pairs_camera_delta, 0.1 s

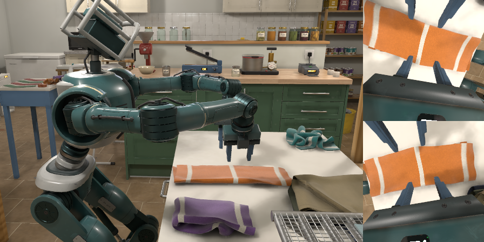R 189 118 1089, 3 79 62, 100 -4 0, 55. L 174 88 1186, -2 100 -2, -100 -2 -2, 53. Base. Camera 1312, 0 -96 -28

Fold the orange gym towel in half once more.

R: position x=-10 y=+1 z=+5 rotation rx=+1.5 ry=+2.7 rz=+3.4 | L: position x=+10 y=+2 z=+2 rotation rx=-1.0 ry=+4.1 rz=+0.2 grip=+3 | base forward=+0 left=+0 turn_left=+0.0
